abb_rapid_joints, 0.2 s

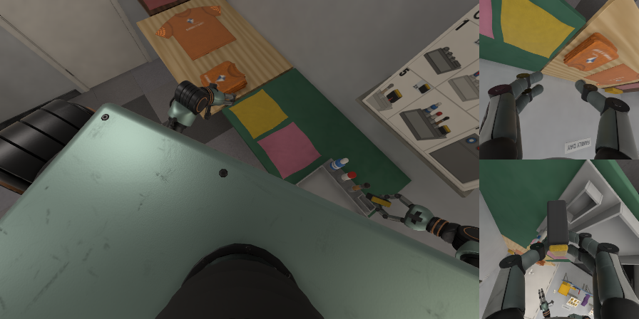R joints -8 53 61 105 -69 125, 395 -503 117, 33 57 -75, -90 -7 -44, 21, tips 0 -19 145, 12 19 146, -12 19 146. L joints -14 18 131 10 -71 -78, 485 277 275, 71 0 -71, 0 100 0, 50, tips 0 34 146, 12 -33 147, -12 -33 147. Torso joints 885. Base. Camera 99 21 817, 28 14 -95, 43 -90 0
T_ROB_R: MoveAbsJ [-8.1,52.8,61.2,104.6,-68.6,124.9], vmax, fine, tool0;
T_ROB_R: g_MoveTo 20.9;
T_ROB_R: Set_thumb [0.0,-19.4,145.4];
T_ROB_R: Set_index [11.5,18.5,146.2];
T_ROB_R: Set_middle [-11.5,18.8,146.2];
T_ROB_L: MoveAbsJ [-13.7,17.5,131.3,9.5,-71.5,-77.9], vmax, fine, tool0;
T_ROB_L: g_MoveTo 49.7;
T_ROB_L: Set_thumb [0.0,34.1,145.7];
T_ROB_L: Set_index [11.5,-32.7,146.8];
T_ROB_L: Set_middle [-11.5,-32.7,146.8];
Set_torso [884.8];
Set_base [0.0,0.0,0.0];

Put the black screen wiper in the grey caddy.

T_ROB_R: MoveAbsJ [-8.0,51.7,56.6,111.2,-69.0,137.2], vmax, fine, tool0;
T_ROB_R: g_MoveTo 6.2;
T_ROB_R: Set_thumb [0.0,-6.4,140.8];
T_ROB_R: Set_index [11.5,8.0,142.5];
T_ROB_R: Set_middle [-11.5,8.3,142.5];
T_ROB_L: Set_thumb [0.0,33.8,145.8];
T_ROB_L: Set_index [11.5,-33.1,146.8];
T_ROB_L: Set_middle [-11.5,-33.1,146.8];
